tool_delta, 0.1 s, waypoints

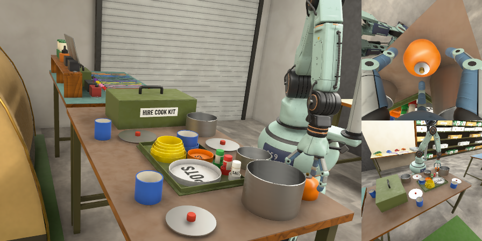R 454 430 937, 0 100 0, -67 0 -74, 108, tips 0 -62 147, 54 31 147, -54 31 147. Base. Camera 490, 3 28 96, 100 -9 0

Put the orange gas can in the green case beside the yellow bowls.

R501500521500500500501t500500500i501500500m499500500 B500500500
